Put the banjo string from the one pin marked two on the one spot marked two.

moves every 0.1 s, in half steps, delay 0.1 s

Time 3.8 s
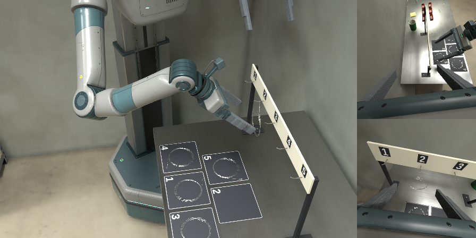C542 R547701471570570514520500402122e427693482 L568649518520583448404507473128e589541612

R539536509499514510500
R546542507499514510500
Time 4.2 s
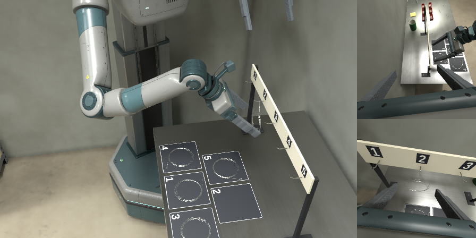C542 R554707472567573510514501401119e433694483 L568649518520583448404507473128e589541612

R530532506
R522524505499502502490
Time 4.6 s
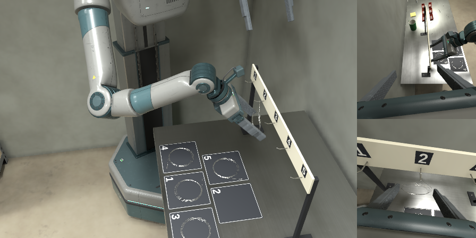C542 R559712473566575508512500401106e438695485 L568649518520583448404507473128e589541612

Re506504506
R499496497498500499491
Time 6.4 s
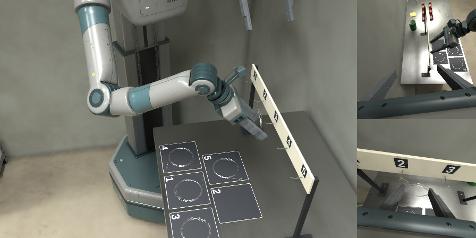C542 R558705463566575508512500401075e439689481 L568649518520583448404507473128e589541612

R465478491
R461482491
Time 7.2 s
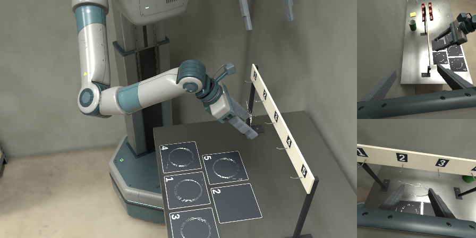C542 R550701460566575507512500401075e433688479 L568649518520583448404507473128e589541612

hold
hold
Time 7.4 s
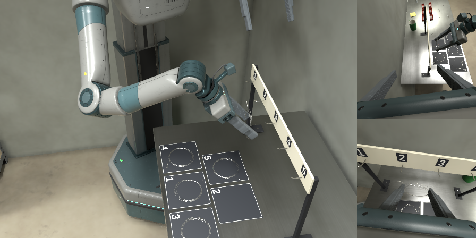C542 R550701460566575508512500401075e433688479 L568649518520583448404507473128e589541612

hold
hold
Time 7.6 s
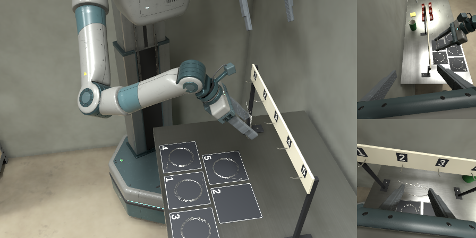C542 R550701460566575508512500401075e433688479 L568649518520583448404507473128e589541612

hold
hold
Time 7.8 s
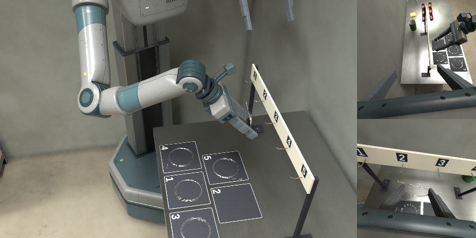C542 R550701460566575508512500401075e433688479 L568649518520583448404507473128e589541612

hold
hold
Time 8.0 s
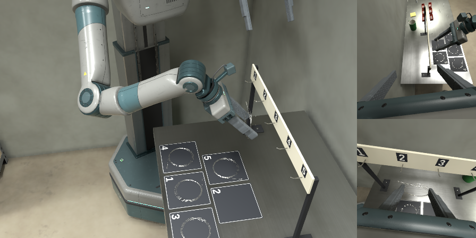C542 R550701460566575507512500401075e433688479 L568649518520583448404507473128e589541612

hold
hold
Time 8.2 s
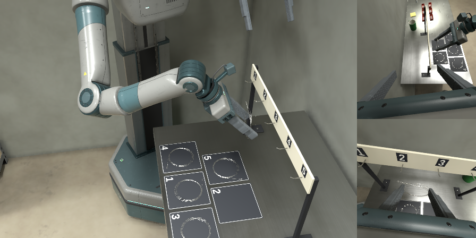C542 R550701460566575507512500401075e433688479 L568649518520583448404507473128e589541612

hold
hold
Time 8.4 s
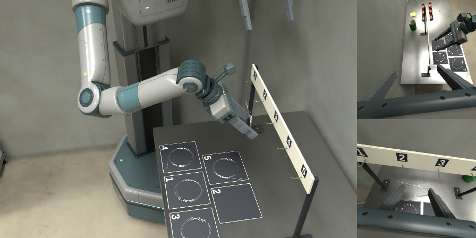C542 R550701460566575507512500401075e433688479 L568649518520583448404507473128e589541612

hold
hold
R496500499500502500500
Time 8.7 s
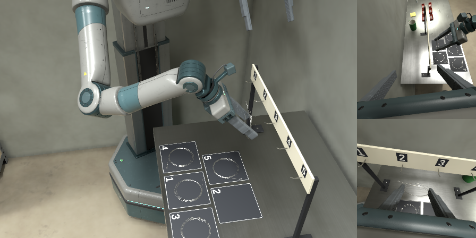C542 R550701460566575507512500401075e433688479 L568649518520583448404507473128e589541612

R487510483501508503500
R472522463501516504500
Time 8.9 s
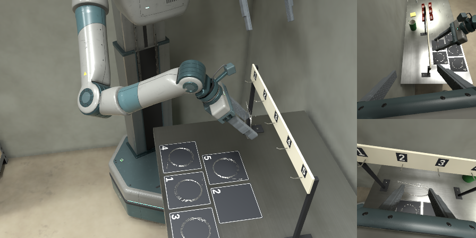C542 R550701460566575507511500401075e433688479 L568649518520583448404507473128e589541612

R457542439501526509500
R445558423503534511500e475514506
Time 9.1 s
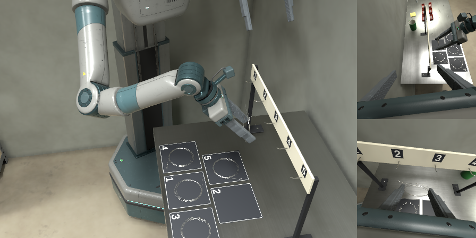C542 R548703456565576504507500400075e432688479 L568649518520583448404507473128e589541612

R440572413502538513500
R438580412502538513500
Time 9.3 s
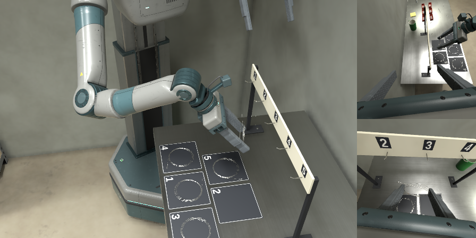C542 R544708450563578499497501400075e429689479 L568649518520583448404507473128e589541612

R440586415500536513500
R442590420500534513500
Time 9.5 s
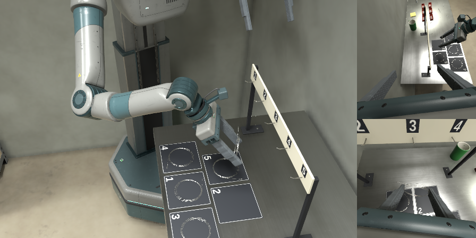C542 R539715442560580493487502401075e427690480 L568649518520583448404507473128e589541612

R449586431500530513500
R456576441501528511500
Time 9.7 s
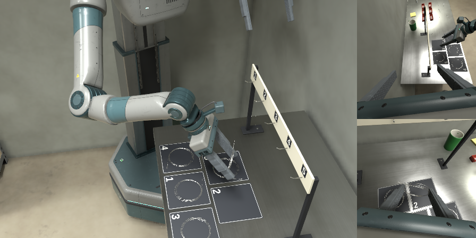C542 R536720437557582489480501402075e425692481 L568649518520583448404507473128e589541612

R464560455499522508500
R473546468500516506500
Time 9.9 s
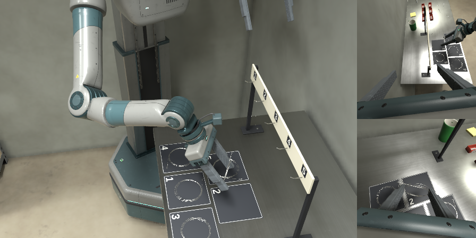C542 R531728431552584484470501405075e424693482 L568649518520583448404507473128e589541612

R483528482
hold
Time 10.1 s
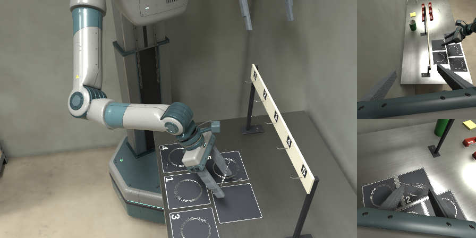C542 R529732428550585482466500406075e423693482 L568649518520583448404507473128e589541612

hold
hold
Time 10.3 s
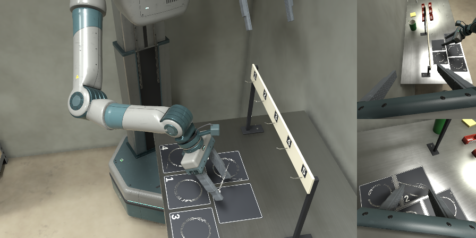C542 R529733428550585482466500406075e423694482 L568649518520583448404507473128e589541612

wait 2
R501508503499502502500
R501518503
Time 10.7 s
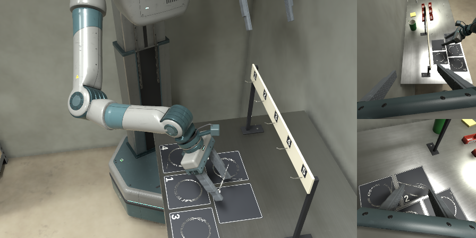C542 R529734427550585482465500406075e423694482 L568649518520583448404507473128e589541612

R503530505501500504500
R503532505
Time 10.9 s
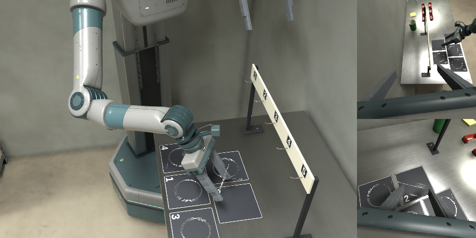C542 R529735428549585481465500406075e424694483 L568649518520583448404507473128e589541612

R508530503501500504500
R513526500501500503500
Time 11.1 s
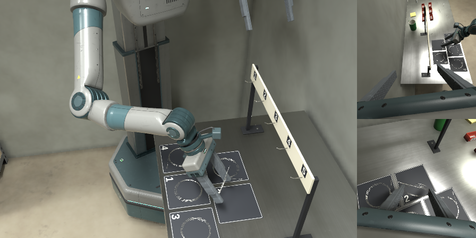C542 R529738428548586482465500406075e425694483 L568649518520583448404507473128e589541612

R521522494501500503500
R526518492
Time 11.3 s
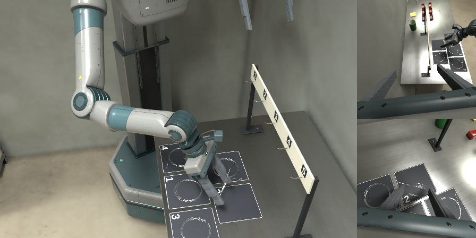C542 R530740428547586482465500406075e426695483 L568649518520583448404507473128e589541612

R528518492
R526520492
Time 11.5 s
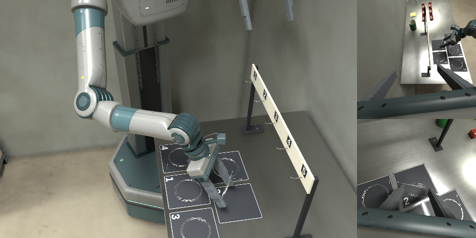C542 R532742427547587483465500406075e429694483 L568649518520583448404507473128e589541612

R521522494
R519522494
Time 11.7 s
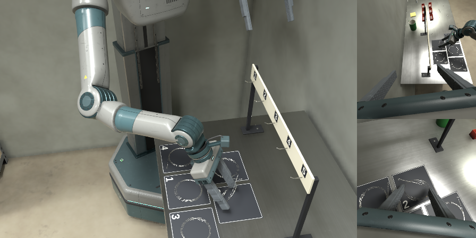C542 R534743426547587483465500406075e431694483 L568649518520583448404507473128e589541612

R512518496
R509514497
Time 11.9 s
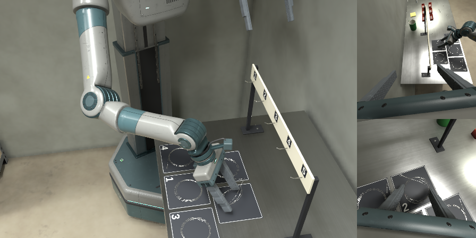C542 R536746426547587483465500406075e433694484 L568649518520583448404507473128e589541612

R506508500
hold
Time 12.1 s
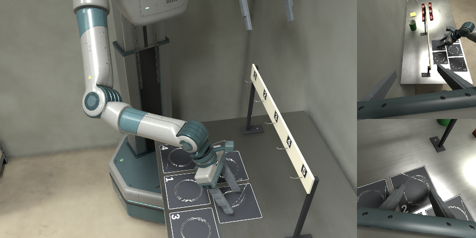C542 R537747425546587483465500406075e434694484 L568649518520583448404507473128e589541612

hold
hold
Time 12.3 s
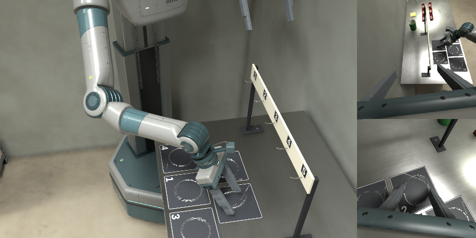C542 R538748425547587483465500406075e435694484 L568649518520583448404507473128e589541612

hold
hold
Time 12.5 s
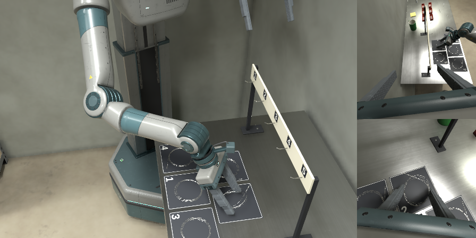C542 R538748425547587483465500406075e435694484 L568649518520583448404507473128e589541612

hold
R497498501500500500509
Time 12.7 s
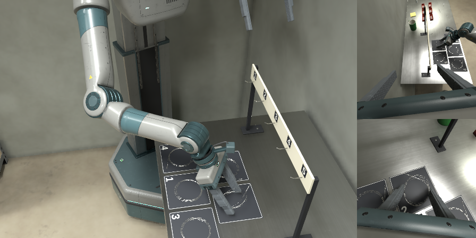C542 R538748425547587483465500406075e435694484 L568649518520583448404507473128e589541612

hold
hold
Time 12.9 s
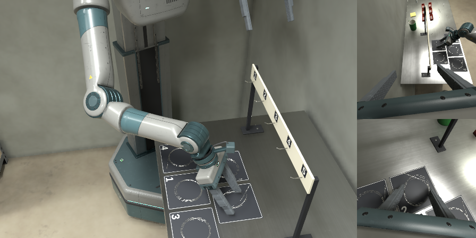C542 R538748425547587483465500406084e435694484 L568649518520583448404507473128e589541612

R500498500
R500498500500500500510
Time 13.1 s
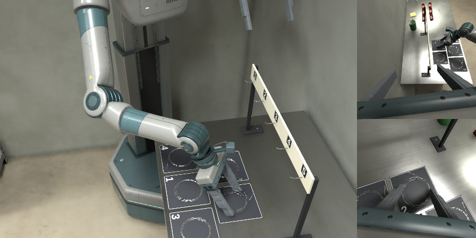C542 R538748425547587483465500406084e435694484 L568649518520583448404507473128e589541612

hold
R499498502500500500512
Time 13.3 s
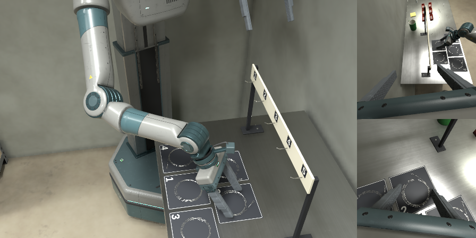C542 R538748425547587483465500406094e435694484 L568649518520583448404507473128e589541612

hold
R499496502
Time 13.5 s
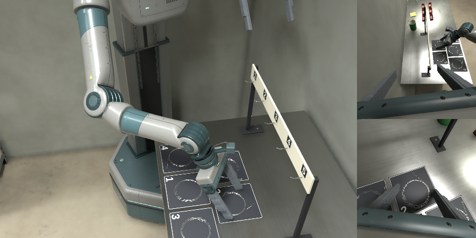C542 R538748425546587483465500406106e435694484 L568649518520583448404507473128e589541612

hold
hold
R497486501499500497500
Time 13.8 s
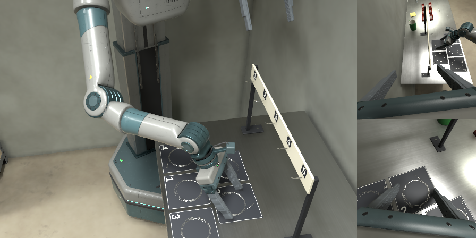C542 R538748425546587483465500406106e435694484 L568649518520583448404507473128e589541612

R494472504e495502503
R485446506497500495500
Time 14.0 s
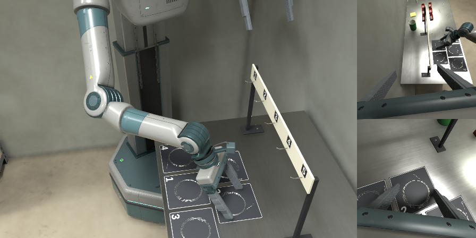C542 R538747425547587483465500406106e435694484 L568649518520583448404507473128e589541612

R477422511496500492500
R468404513497500491500
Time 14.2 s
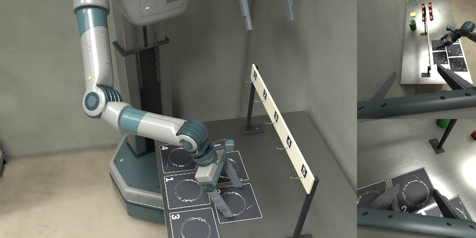C542 R537744425548586482465500406106e434695484 L568649518520583448404507473128e589541612

R463398515497500491500
R463406517499500491500
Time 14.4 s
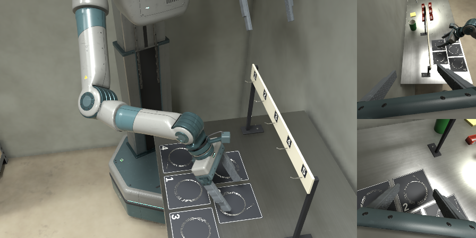C542 R535737426550585481465499406106e430694483 L568649518520583448404507473128e589541612

R467420517498500493500
R477446511
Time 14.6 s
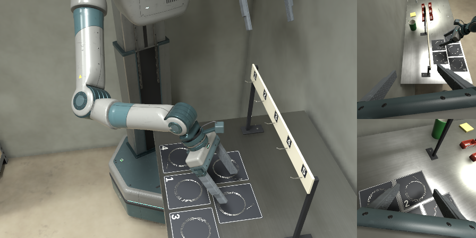C542 R533731427551583480465500406106e425693482 L568649518520583448404507473128e589541612

R487470508
hold
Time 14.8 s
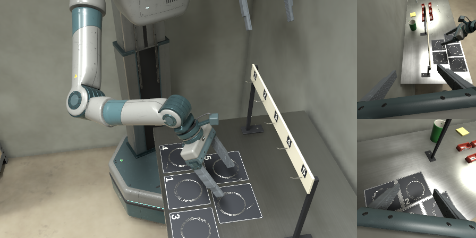C542 R530725428553582480465500406106e422692481 L568649518520583448404507473128e589541612

hold
R499496502
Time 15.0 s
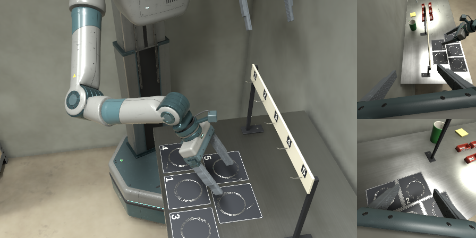C542 R529723428553582480465500406106e421692481 L568649518520583448404507473128e589541612

hold
hold
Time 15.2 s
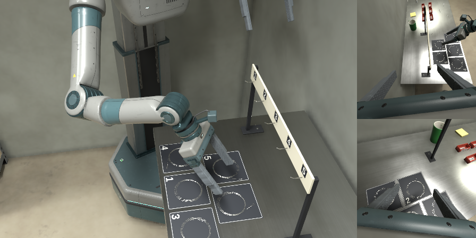C542 R529723428553582480465500406106e421692481 L568649518520583448404507473128e589541612

hold
hold
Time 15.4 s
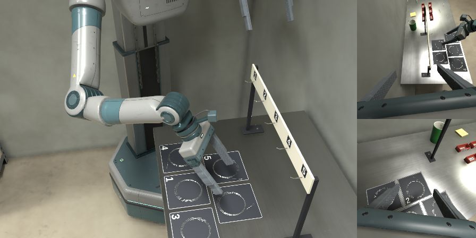C542 R529722428553582480465500406106e421692481 L568649518520583448404507473128e589541612

hold
hold
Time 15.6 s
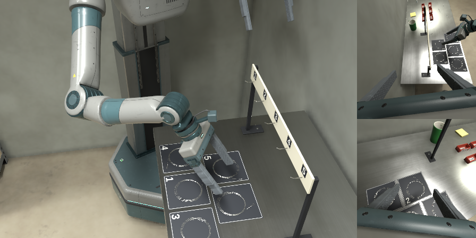C542 R529722428553582480465500406106e421692481 L568649518520583448404507473128e589541612

hold
hold
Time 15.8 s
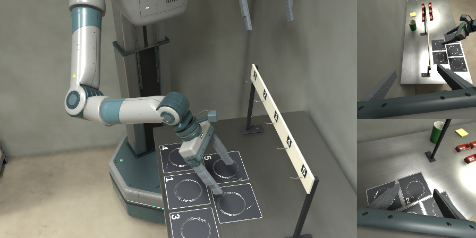C542 R529722428553582480465500406106e422692481 L568649518520583448404507473128e589541612

done
